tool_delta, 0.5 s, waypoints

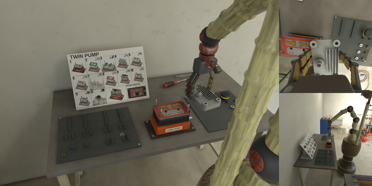R 284 602 839, 0 100 1, 91 0 42, 96. Base. Camera 1582, 0 59 81, 100 0 0

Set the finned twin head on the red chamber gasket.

R507434478499500432485 B500500500
